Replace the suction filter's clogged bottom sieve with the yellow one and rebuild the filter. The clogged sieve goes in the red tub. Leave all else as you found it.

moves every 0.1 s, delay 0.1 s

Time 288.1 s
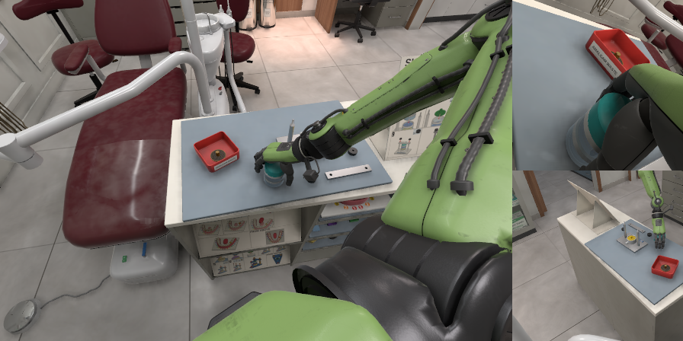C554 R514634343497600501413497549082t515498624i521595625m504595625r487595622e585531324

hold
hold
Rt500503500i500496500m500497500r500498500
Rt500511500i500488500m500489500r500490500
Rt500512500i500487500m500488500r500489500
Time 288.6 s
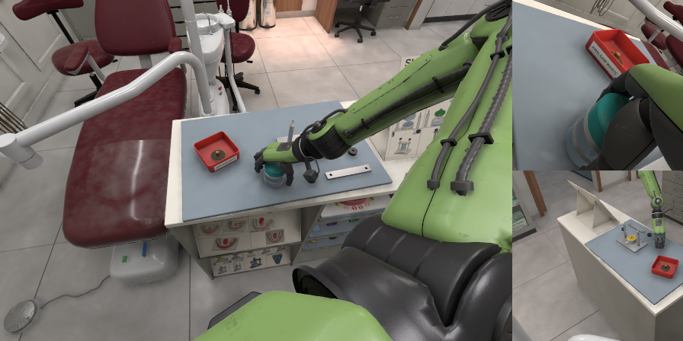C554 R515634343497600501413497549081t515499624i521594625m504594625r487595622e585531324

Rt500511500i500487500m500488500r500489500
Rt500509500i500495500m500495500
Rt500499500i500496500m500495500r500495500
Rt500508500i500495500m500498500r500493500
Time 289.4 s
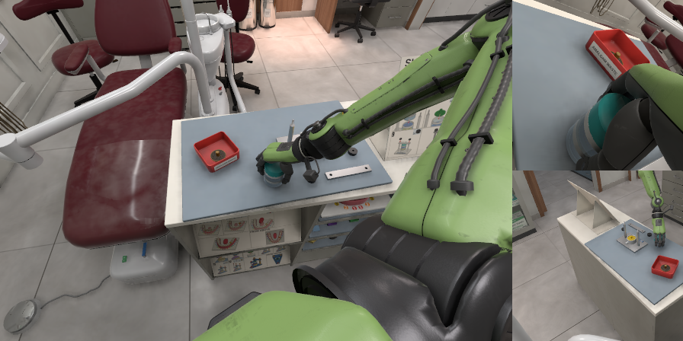C554 R515634343497600501413497549051t515513624i522579625m504580625r487576622e586531324

Rt503535491
Rt503531492i499479496m501488497
Rt503526495i499482497m501489498
R500497500t502520497i499486498m500492499r500496499
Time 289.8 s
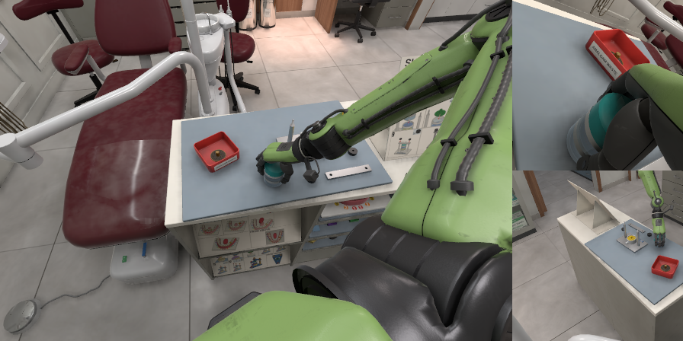C554 R515634343497600501413497549051t515514624i521579625m504580625r487574622e586531324

R500492500t501515498i500488499m500494499r500497499e499492500
R500486500t500513498i500490499m500495499e499485500
R500479500t500512499i500491499r500499500e499480500
R500474500t501516498i499489498m501494499e499477500
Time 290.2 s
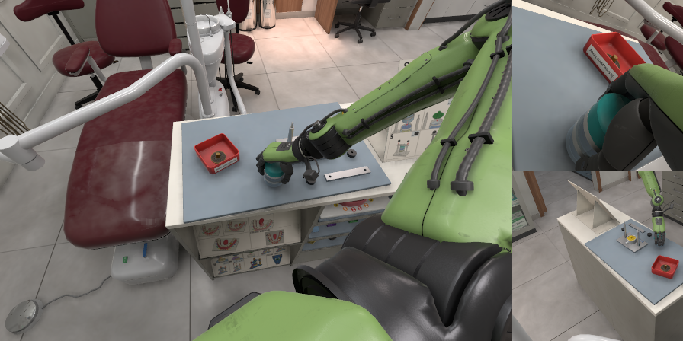C554 R515634343497600501413497549052t516512624i521579626m504580625r487572621e585531324

R500472499t501526496i499484498m501492499e499476500
R501473499t502531494i499482497m500491498e499477500
R502474499m500491498e499477500
R502475499t501527495i500484497r501497499e500478500
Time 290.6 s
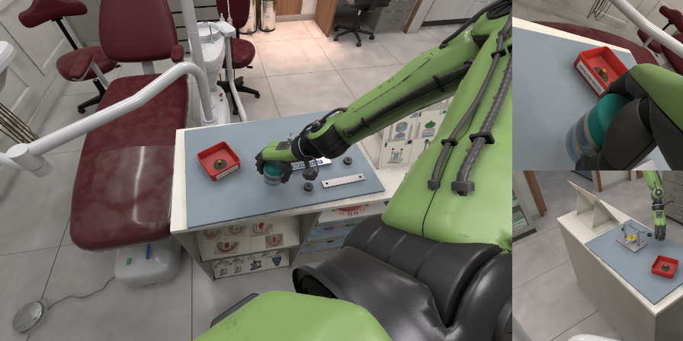C554 R514633343496600502413496549051t516512624i521578626m504579625r487572622e585529324

R503475499t501523496i500485497m501492498e500478500
R503474499t501522496r500498500e499478500
R503476499i499486498r500499500e499478500
R503475499e499478500
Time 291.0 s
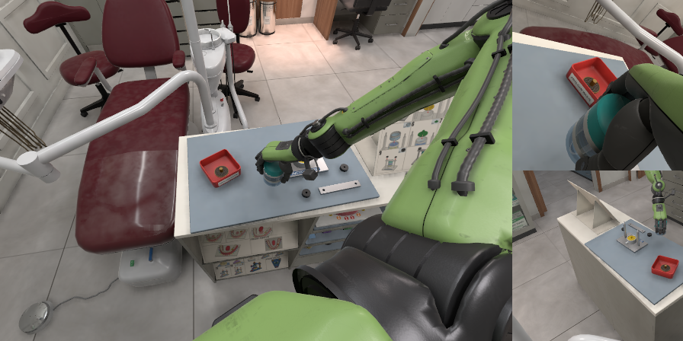C554 R514633343496600502413496549052t515512624i521578625m504579625r488571622e585530324

R502475499e499478500
R502475499t501524496e499478500
R502477499e500478500
R502482499e500480500
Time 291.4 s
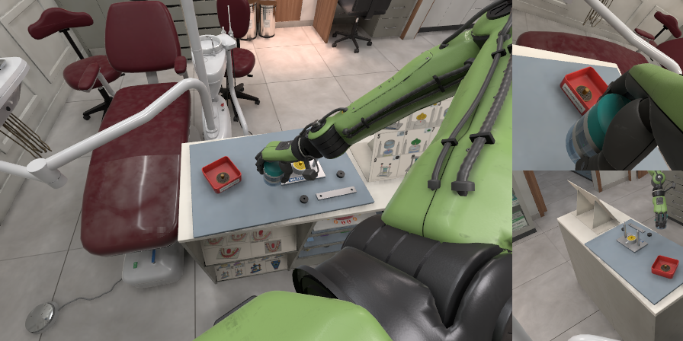C554 R514633343496600502413496549052t515512624i521578626m504579625r488571622e585531324

R502488500e500487500
hold
hold
hold
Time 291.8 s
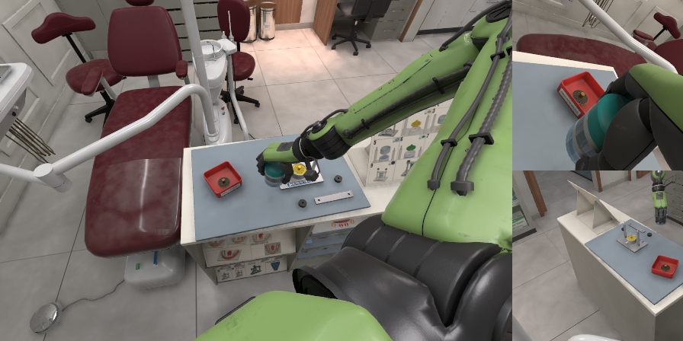C554 R515634343497600501413497549052t515512624i521578626m504579625r488571622e586532324

hold
hold
R505502510
R512505522
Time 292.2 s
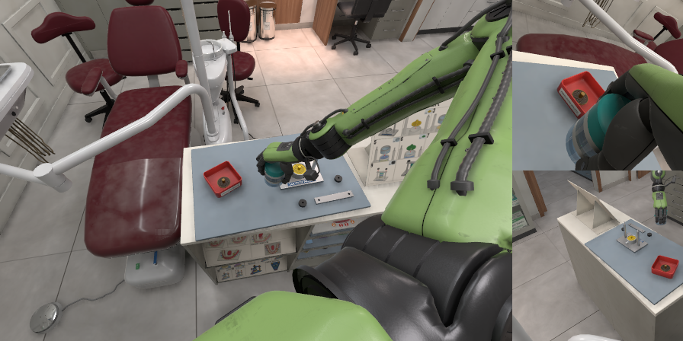C554 R515634344497600501413497549052t515512624i521578626m504579625r488571622e586531324

R518507530500499500500
R522506534
R525505534
R527503533
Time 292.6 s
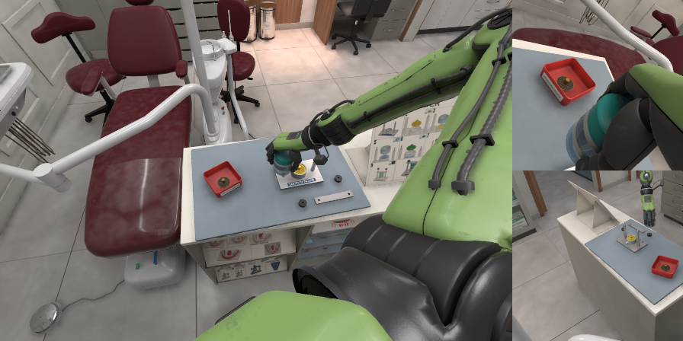C554 R523637357497600501413496548052t515512624i521578626m504579625r488571622e587533323

R529501532
R531500530
R529499525500499499500
R524498519
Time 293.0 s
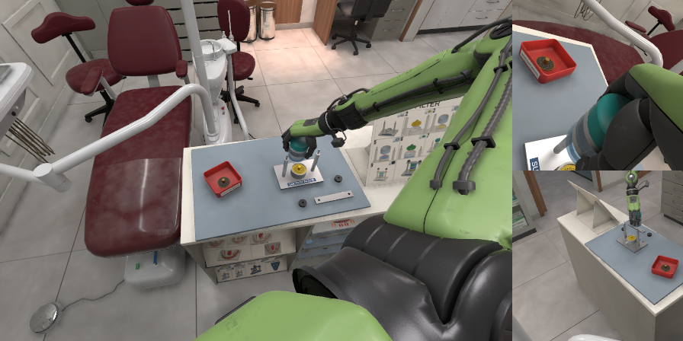C554 R537638371496600501412496548052t515512624i521578626m504579625r488571622e590536322

R513498510
hold
R500499500
hold
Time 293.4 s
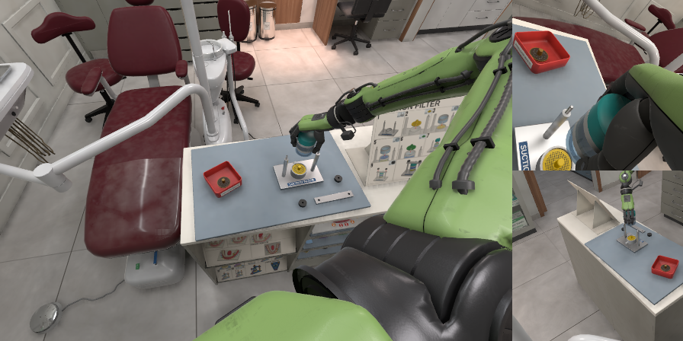C554 R542637375497600501412497548052t515512624i521578626m504579625r488571622e590537322

hold
hold
R499500500
R499505500e501507499
R499513500e501515499
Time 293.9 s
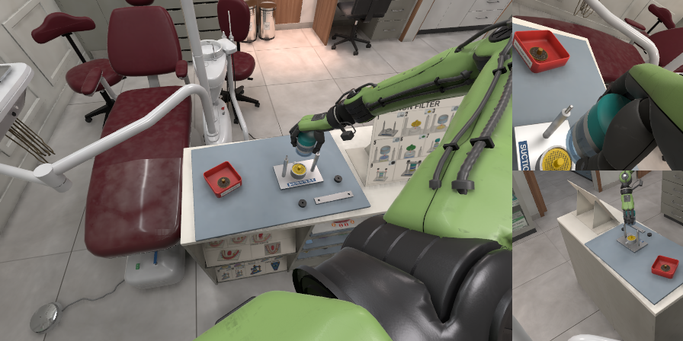C554 R542637375497600501412497548052t515512624i521578626m504579625r488571622e590537322

R499520500e500520500
R499525501e500522500
R499527501e500523500
R499525500e501523500
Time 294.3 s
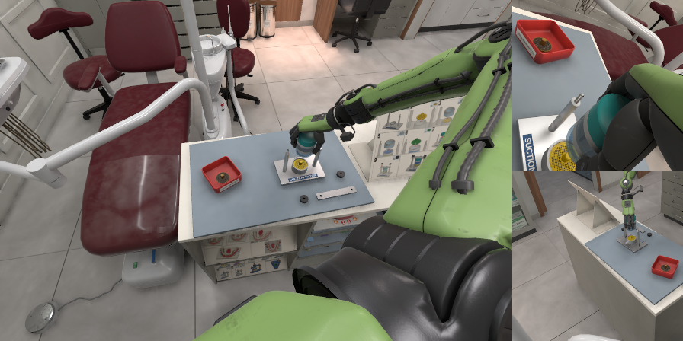C554 R542638374498600501412498548052t515512624i521578626m504579625r488571622e590537322

R499523501t502523497m500493499e501522499
R499521502e501522499
R499516502e501520499
Re501511499
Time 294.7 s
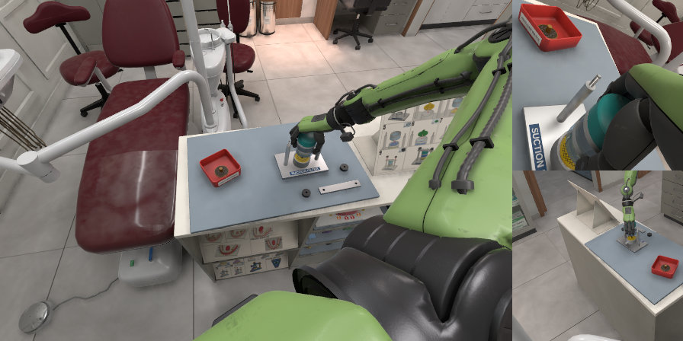C554 R542638374498600501412497548052t516512625i521578626m504579625r488571622e590536322

hold
R499499499500500500500
Rt501522497
hold
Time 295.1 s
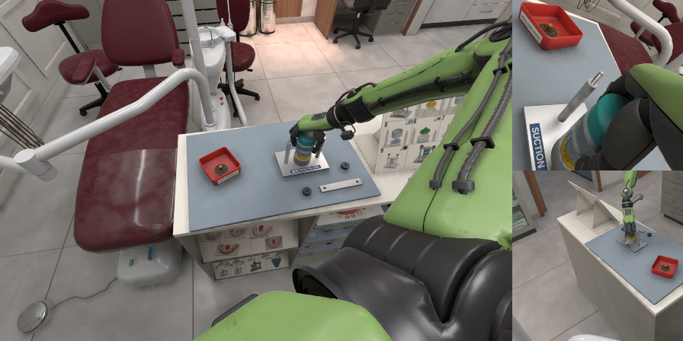C554 R542637375497600501412497548052t516512625i521578626m504579625r488571622e590537322

hold
R500504500e501505499
R500510499e501511499
R500514500e500515500
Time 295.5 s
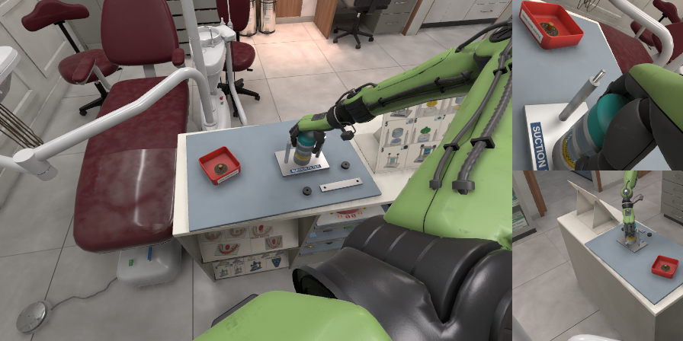C554 R542637375497600501412497548052t516512625i521578626m504579625r488571622e590536322

R500513501e500514500
hold
R499500500
hold
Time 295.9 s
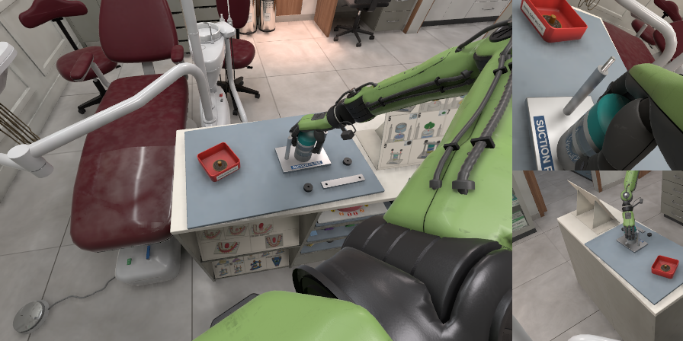C554 R542637375497600501412497548052t516512625i521578626m504579625r488571622e590537322

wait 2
Rt500516498i499490498m500495499
Rt500506500i500497500m500498500r500499500
Rt500499500i500501500m500501500r500501500
Rt500498500i500502500m500502500r500503500
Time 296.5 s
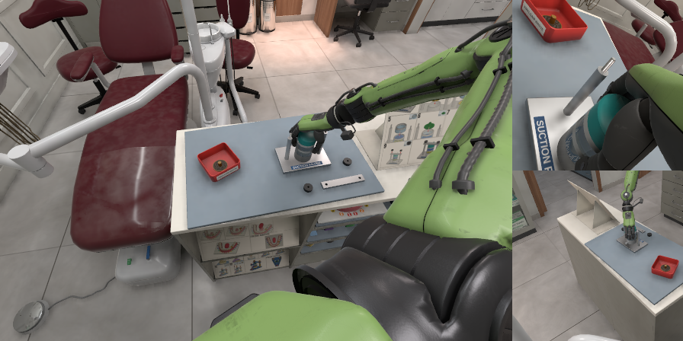C554 R542637375497600501412497548053t516511625i521579626m504579626r487571622e590537322

R500500500t500497500i500503500m500504500r500504500
Rt500496500i500504500m500504500r500505500
Rt500490500i500512500m500511500r500517500
Rt499491500i500512500m500511500r500518500
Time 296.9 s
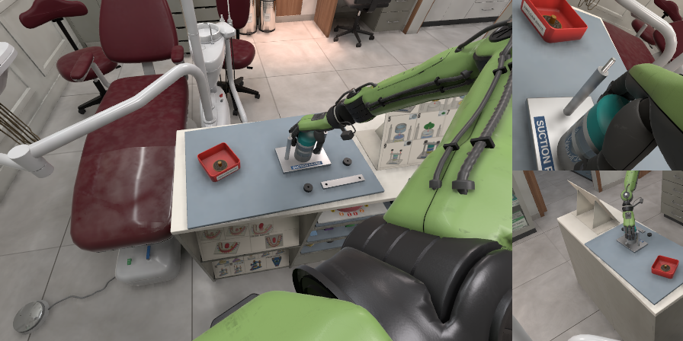C554 R542637375497600501412497548061t516507625i521583626m504584626r487576622e590537322

Rr500515500
Rt499498500
hold
Rt500501500
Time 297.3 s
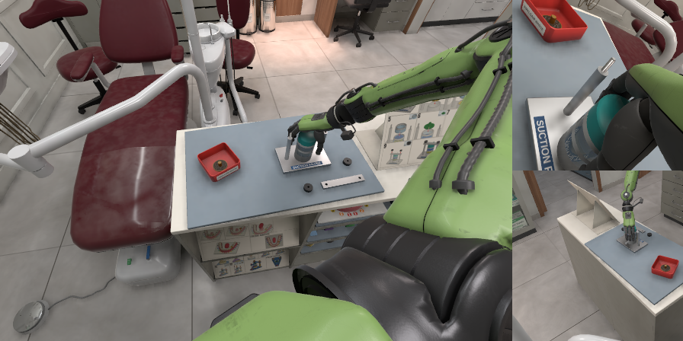C554 R542637375497600501412497548079t515500625i521594626m504594626r487594622e590537322

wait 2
R500499500
R500495500e501496499
R500488500e501489499
R500482499e501483500
R499478499e501479500
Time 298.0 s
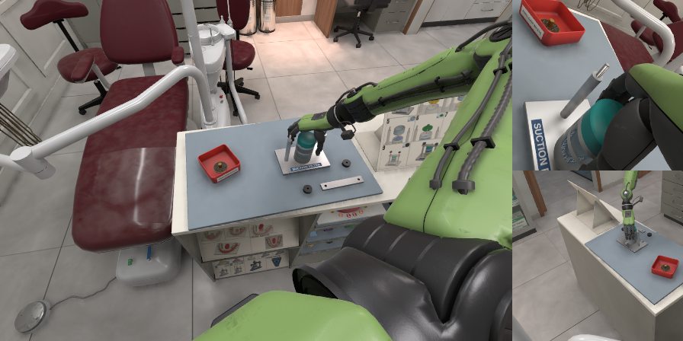C554 R542637375497600501412497548079t515500625i521594626m504594626r487594622e590538322

R500474499e501478500
R500472499e501478499
R500473499e501478499
R501476498e500478500
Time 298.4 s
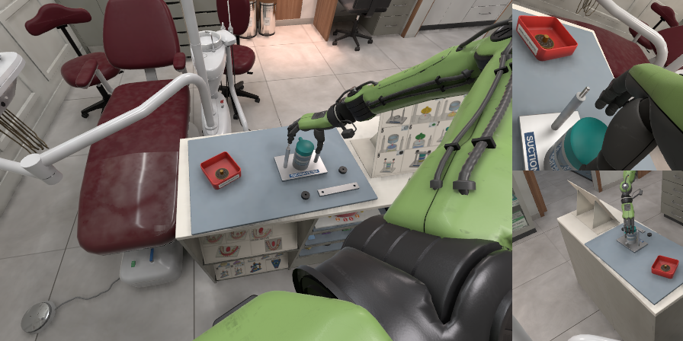C554 R541636375496600501412496547079t515500625i521594626m504594626r487594622e590538322

R501475498e500478500
R501476498e500478500
R501476498e500479500
R501476498e500479500
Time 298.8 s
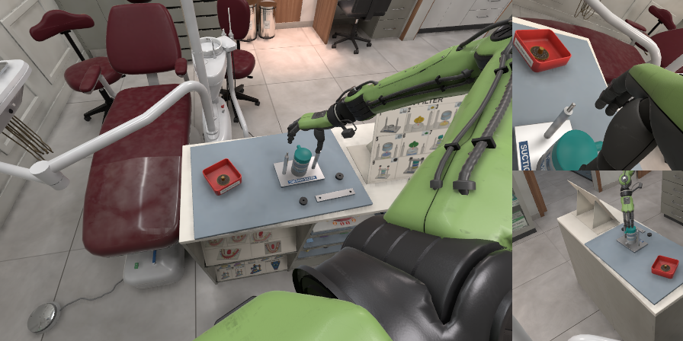C554 R541636375496600500412496547079t515500625i521594626m504594626r487594622e590538322

R501475498e500478500
R501475498e500478500
R500476498e500479500
R500476498e500478500
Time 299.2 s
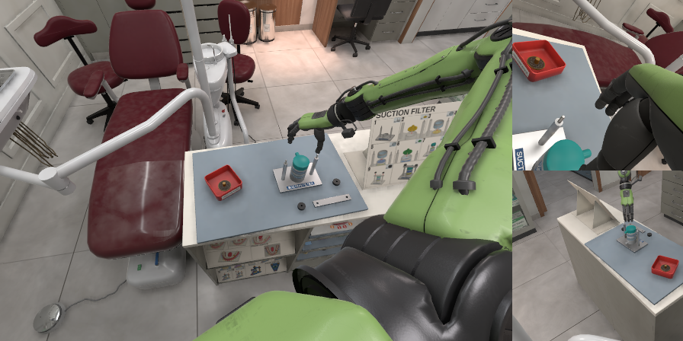C554 R541636375496600501412496547079t515500625i521594626m504594626r487594622e590537322

R501476498e500479500
R501478498e501479500
R501483498e501480500
R500489498e500487500
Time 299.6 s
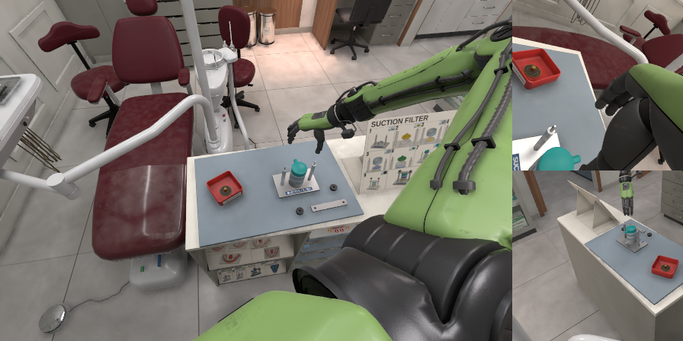C554 R542637375497600501412497548079t515500625i521594626m504594626r487594622e590537322

hold
hold
R500500501
hold
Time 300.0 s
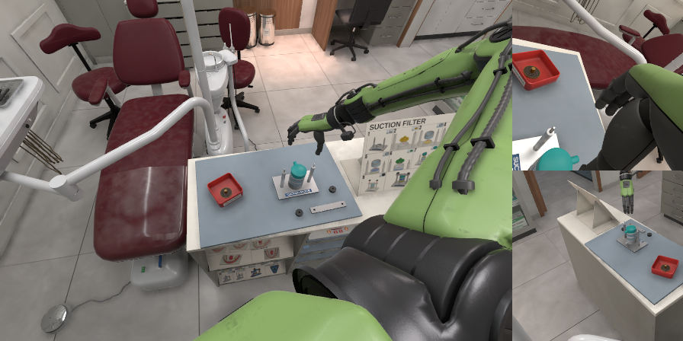C554 R542637374497600501412497548079t515500625i521594626m504594626r487594622e590537322

hold
hold
Rt500498500i499502500m500495499r500499500
Rt500495500i497506500m500477491r500482497
Rt500491499i495509499m502455470r501457482
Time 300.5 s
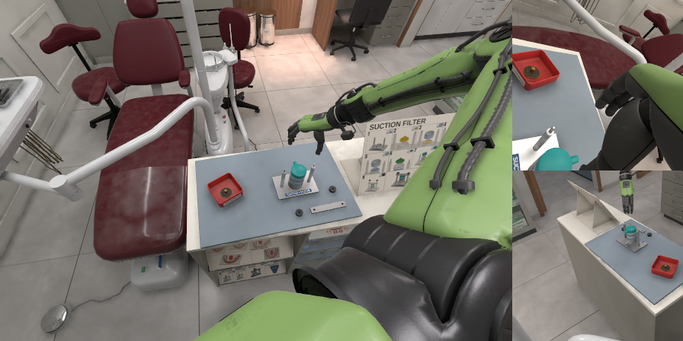C554 R542637375497600501412497548079t515499625i521595626m504590625r487593622e590537322

Rt500490498i495509498m502458455r502450457
Rm503476460r503466452
hold
Rm500499492
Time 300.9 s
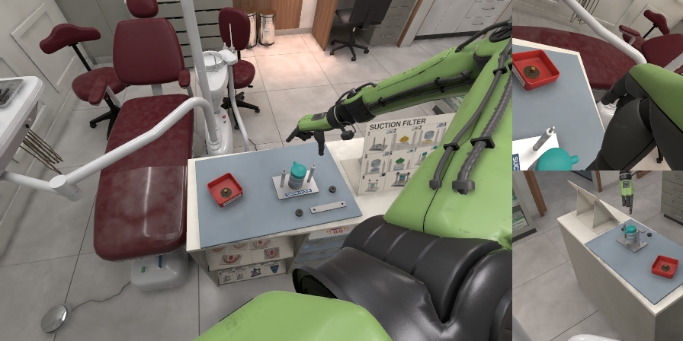C554 R542637375497600501412497548071t515488623i515605624m506544577r490540573e590537322

Rr500500494
Rr500501496
R500499500
R500498500
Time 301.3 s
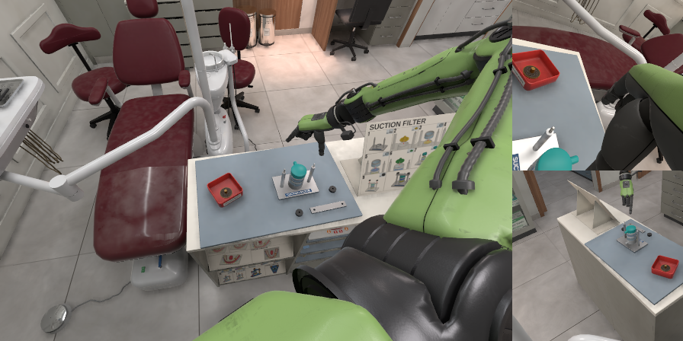C554 R542637375497600501412497548072t515488623i515605624m506544574r490540567e590537322

R500497500
hold
hold
hold
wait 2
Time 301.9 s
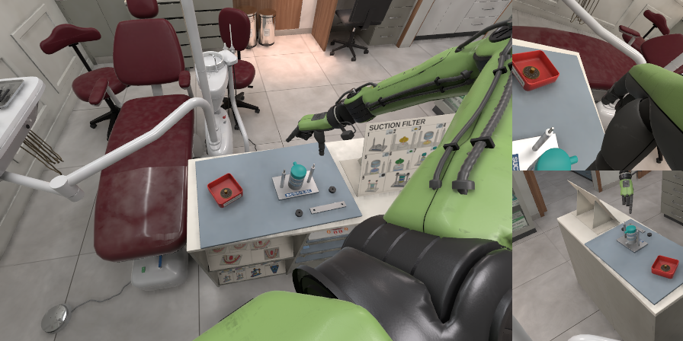C554 R542637375497600501412497548072t515488623i515605624m506544574r490540566e590537322

R505506498500505501500t500511502i500495502
R512513496500510502500t500516501i500489502
R517518494500513503500t500516497i500489501
R520521492500515502500t500512492i500488497
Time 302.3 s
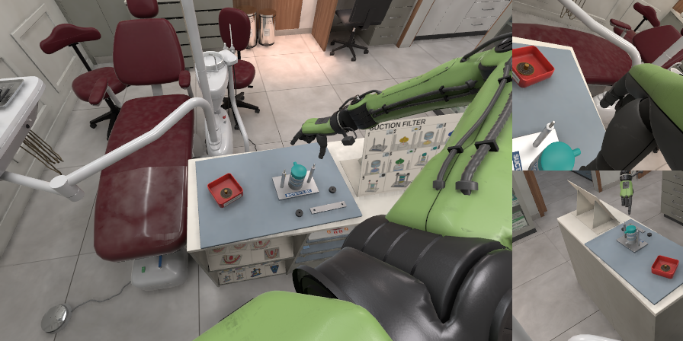C554 R545641374495600501417495556055t515500624i515597626m506544574r490540566e593540320

R521523491499516502500t501512484i500490491
R520523490499517502500t501510486i501487483
R519523489499517501500t501512490i501489485
R519522487499516501500t500504496i501490491
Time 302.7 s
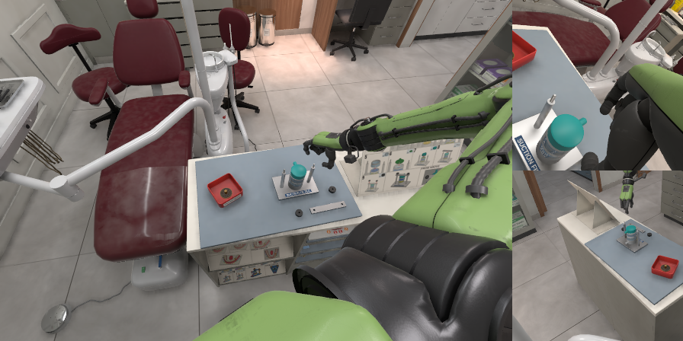C554 R555652369492600502437494577029t516517608i516578610m506544574r490540566e603552311

R519522485499516501500t500503499i500497498
R519522484498516501500t500502500i500498500
R518522482498516501500t500507499i501494498m500500499r500500498
R518522480498516500500t500502500i500497500m501500500r500500499
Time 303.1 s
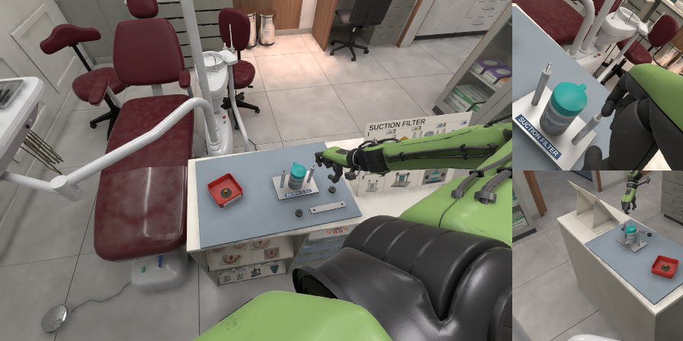C554 R563662362490600501457495590022t516521607i517573607m506544574r490540566e608561301

R517522479498516500500t500505498i501493498m500500499
R516521478497516500500t501513495i502486494m500500497r500500498
R514519479497514500500t501500500i500499500m500500501r500500501
R511515483497511500500t500495502i499506503
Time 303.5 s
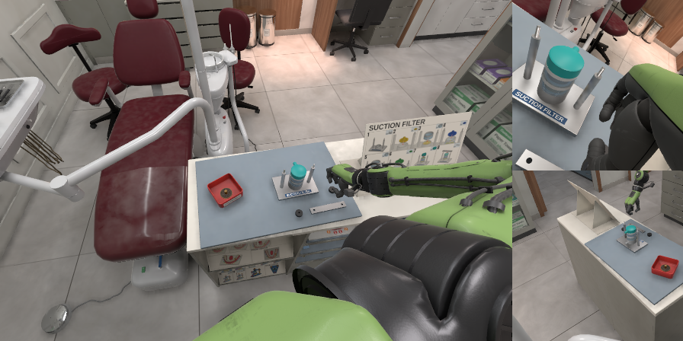C554 R570671354490600500477498597008t517530604i518562604m506544572r490540564e611568293

R506508490498507500500i498510504m500500502
hold
hold
hold
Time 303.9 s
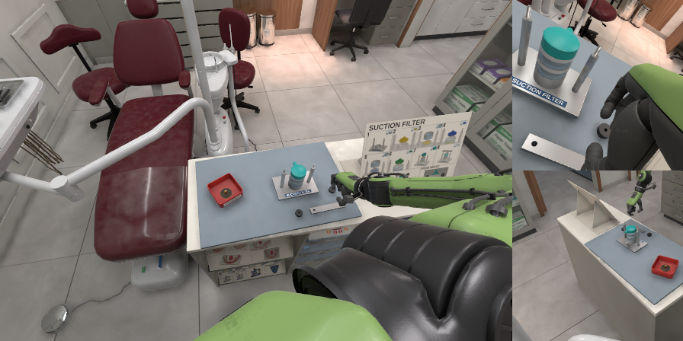C554 R572674350490599499486500599020t516522607i517572608m506544574r490540566e612572288

hold
R500500500
R500502500e500503500
R499508500e500509500
R499515500e500516500
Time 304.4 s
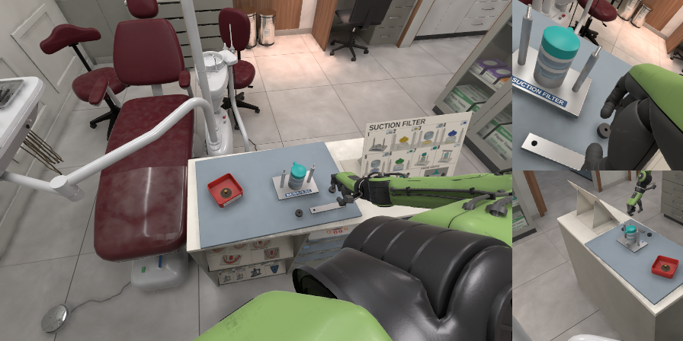C554 R572674350490599499486500599020t516522607i517572608m506544574r490540566e613572288

R500522501e500524496
R500527501e501532491
R499527501e500531492
R499525501499500499500e500527495
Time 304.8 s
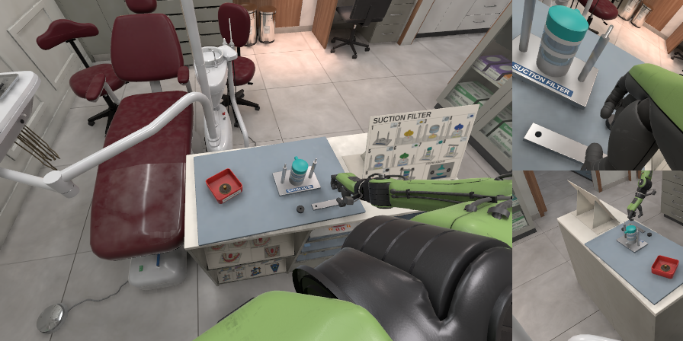C554 R572675350489599500486498599020t516522607i517572608m506544574r490540566e613574286

R499523501e500524498
R499522502e500521500
R499520501e500518504
R499515501e499510509
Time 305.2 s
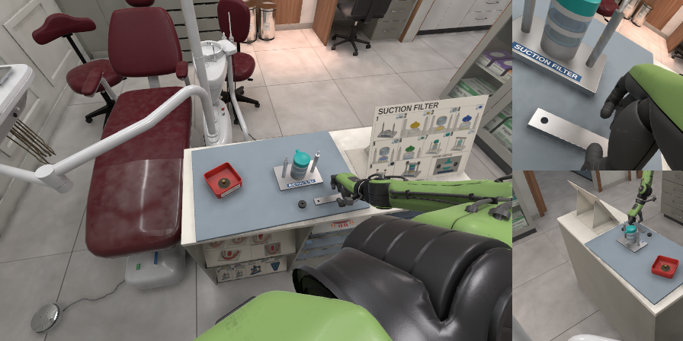C554 R572675350490600500486499599020t516522607i517572608m506544574r490540566e613574286

R499507501e499504507
hold
hold
hold
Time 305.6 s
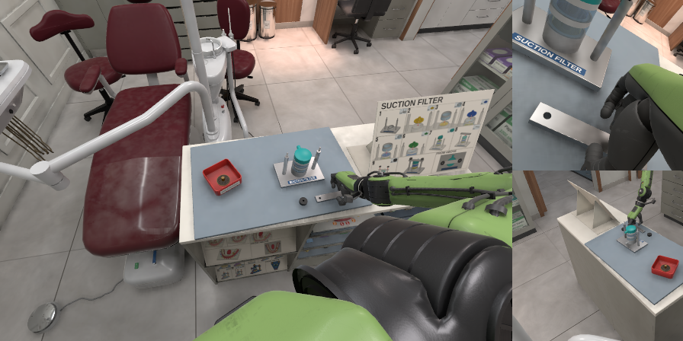C554 R572674350490600499486500599020t516522607i517572608m506544574r490540566e612572288

hold
R501501500500496500500
R502502500500493500500
R502501500500495500500
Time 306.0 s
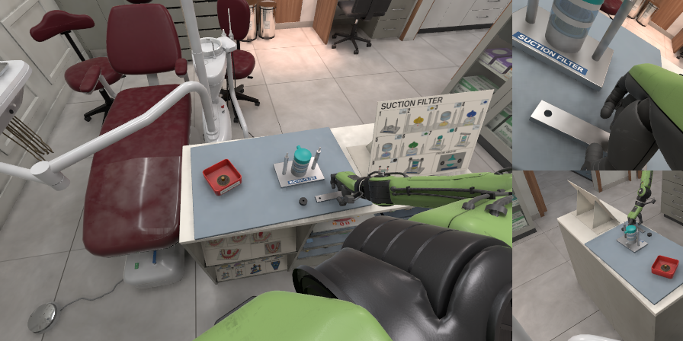C554 R573674350491600499482500598020t516522607i517572608m506544574r490540566e612572288

R500500500500498500500
hold
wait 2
R500501500
R500504500e500505499
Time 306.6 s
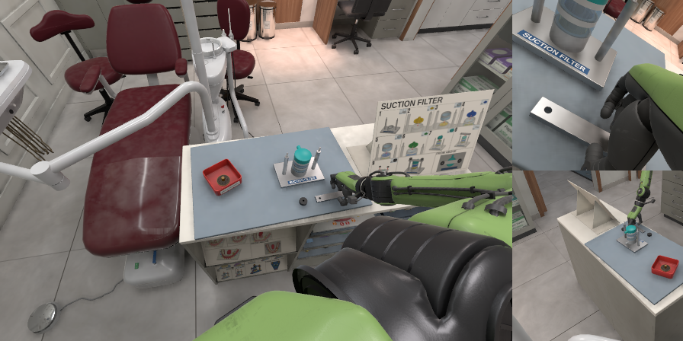C554 R573674350490600498479500598020t516522607i517572608m506544574r490540566e612571289

R500509500e500510499
R500512500e500512499
R500508500e500509499
hold
